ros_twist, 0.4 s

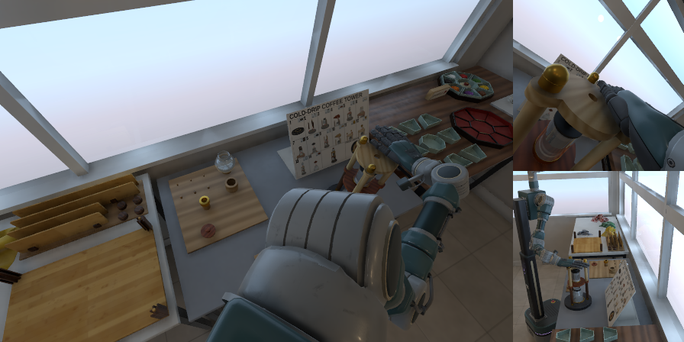R -47 -699 264, 32 -35 -88, 60 -64 48, 28, tips 56 104 74, 26 141 100, 4 153 102, -17 145 97, -40 123 85. Base. Head -61 53. Camera 84 -68 846, 29 -53 -80, -88 -48 0

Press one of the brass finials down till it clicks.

twist: {linear: {x: 0.002, y: 0.000, z: -0.025}, angular: {x: 0.00, y: 0.00, z: 0.00}}
gripper: {position: 0.028}
thumb: {thumb_x: 0.000, thumb_y: 0.000, thumb_z: 0.000}
index: {index_x: 0.000, index_y: 0.000, index_z: 0.000}
middle: {middle_x: 0.000, middle_y: 0.000, middle_z: 0.000}
ring: {ring_x: 0.000, ring_y: 0.000, ring_z: 0.000}
little: {little_x: 0.000, little_y: 0.000, little_z: 0.000}
cmd_vel: {linear: {x: 0.000, y: 0.000}, angular: {z: 0.000}}
head: {pan: 0.00, tilt: 0.00}
